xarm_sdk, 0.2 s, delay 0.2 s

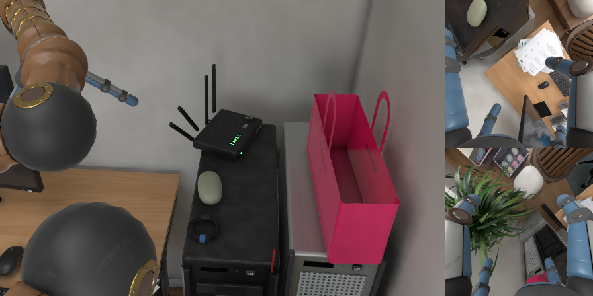R 678 9 1367, 0 0 -100, 0 100 0, 195, tips 0 -110 179, 109 0 179, 0 109 179, -109 0 179. L 377 665 1311, 15 8 -99, 14 -99 -6, 139, tips 0 84 179, 146 0 158, 0 -75 179, -146 0 158. Camera 774 -173 1889, -6 79 -61, 100 8 1
right.set_servo_cartesian([678.2, 9.4, 1367.4, -179.8, -0.2, 180.0])
right.set_gripper_position(850)
right.move_thumb(0.0, -109.6, 178.9)
right.move_index(109.4, 0.0, 179.0)
right.move_middle(0.0, 109.4, 179.0)
right.move_ring(-109.4, 0.0, 179.0)
left.set_servo_cartesian([376.8, 664.8, 1311.1, -176.6, -9.1, 7.3])
left.set_gripper_position(607)
left.move_thumb(0.0, 83.8, 179.3)
left.move_index(145.9, 0.0, 157.7)
left.move_middle(0.0, -75.3, 179.0)
left.move_ring(-145.9, 0.0, 157.7)

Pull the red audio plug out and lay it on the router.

right.set_servo_cartesian([678.2, 9.3, 1367.4, -180.0, -0.1, 180.0])
left.set_servo_cartesian([460.7, 622.5, 1281.4, -174.6, -18.0, 12.6])
left.set_gripper_position(477)
left.move_thumb(0.0, 70.7, 179.3)
left.move_index(146.3, 0.0, 157.6)
left.move_middle(0.0, -56.0, 179.0)
left.move_ring(-146.3, 0.0, 157.6)
